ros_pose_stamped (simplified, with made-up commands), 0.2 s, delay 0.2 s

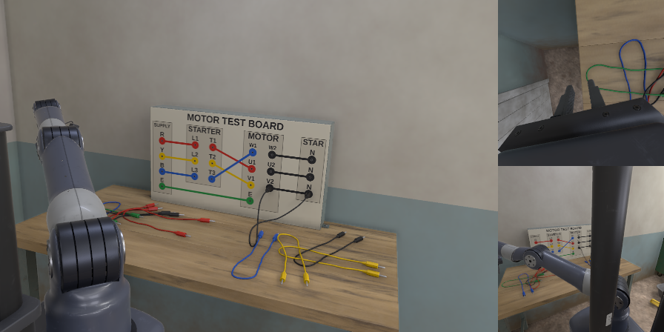R 563 528 111, 25 5 -97, 20 -98 0, 28. Base. Camera -459 -458 503, 92 30 -25, 32 -94 5
pose: {position: {x: 0.5627, y: 0.5279, z: 0.1110}, orientation: {x: -0.986, y: -0.101, z: -0.129, w: 0.014}}
gripper: {position: 0.0283}
base: {forward: 0.0000, left: 0.0000, turn_left: 0.000}

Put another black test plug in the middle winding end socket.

pose: {position: {x: 0.5558, y: 0.4877, z: 0.1116}, orientation: {x: -0.985, y: -0.044, z: -0.164, w: 0.008}}
base: {forward: -0.0001, left: 0.0000, turn_left: 0.000}
